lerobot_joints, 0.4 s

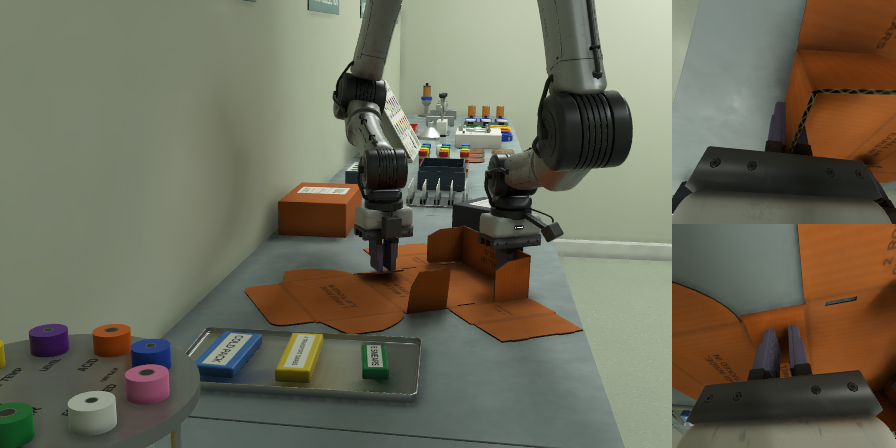R joints 7 22 -81 98 11 -78 -11, 157 -43 29, 0 0 -100, -100 0 0, 14. L joints 4 28 -106 104 -4 -76 16, -26 86 30, 1 0 -100, 100 1 1, 3. Torso joints 600. Base. Camera 696 1258 432, -32 -92 -23, -95 32 0
{"right_j1.pos": 7.4, "right_j2.pos": 22.3, "right_j3.pos": -80.7, "right_j4.pos": 98.1, "right_j5.pos": 11.2, "right_j6.pos": -77.6, "right_j7.pos": -11.3, "right_grip.pos": 15, "left_j1.pos": 3.9, "left_j2.pos": 27.9, "left_j3.pos": -106.0, "left_j4.pos": 103.7, "left_j5.pos": -4.1, "left_j6.pos": -75.7, "left_j7.pos": 15.8, "left_grip.pos": 3, "t1.pos": 599.6, "forward.pos": 0.0, "left.pos": 0.0, "turn_left.pos": 0.0}

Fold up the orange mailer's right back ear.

{"right_j1.pos": 7.6, "right_j2.pos": 24.3, "right_j3.pos": -80.3, "right_j4.pos": 105.3, "right_j5.pos": 11.5, "right_j6.pos": -82.7, "right_j7.pos": -10.7, "right_grip.pos": 60, "left_j1.pos": 4.1, "left_j2.pos": 27.6, "left_j3.pos": -106.2, "left_j4.pos": 101.9, "left_j5.pos": -3.7, "left_j6.pos": -74.2, "left_j7.pos": 15.3, "left_grip.pos": 0, "t1.pos": 598.7, "forward.pos": 0.1, "left.pos": 0.0, "turn_left.pos": 0.0}
